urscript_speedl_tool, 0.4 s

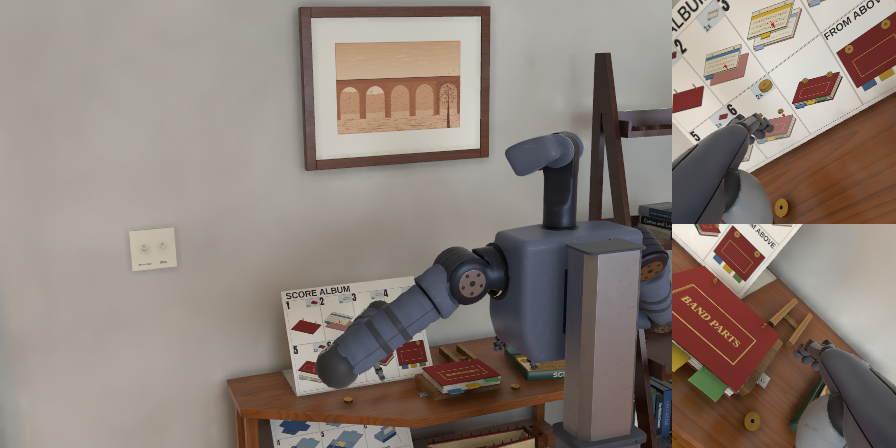R 473 796 1910, 0 100 0, -43 0 90, 96, tips 15 -31 111, 21 125 112, 4 126 113, -12 125 109, -29 121 88. L 64 797 1870, 0 100 1, 40 1 -92, 96, tips 15 33 109, 21 -127 109, 4 -128 110, -13 -128 107, -30 -123 86. Base. Camera 886, -1 20 98, 100 3 0

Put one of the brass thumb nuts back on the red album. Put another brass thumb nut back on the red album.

speedl(in_tool([0.000, 0.000, 0.000, 0.00, 0.00, 0.00]), a=5) # right
rq_move(0) # right
set_thumb([0.000, 0.000, 0.000]) # right
set_index([0.000, 0.000, 0.000]) # right
set_middle([0.000, 0.000, 0.000]) # right
set_ring([0.000, 0.000, 0.000]) # right
set_little([0.000, 0.000, 0.000]) # right
speedl(in_tool([-0.127, -0.026, -0.003, -0.02, -0.01, -0.05]), a=5) # left
rq_move(0) # left
set_thumb([0.000, 0.000, 0.000]) # left
set_index([0.000, 0.000, 0.000]) # left
set_middle([0.000, 0.000, 0.000]) # left
set_ring([0.000, 0.000, 0.000]) # left
set_little([0.000, 0.000, 0.000]) # left
set_base([0.000, 0.000, 0.000])
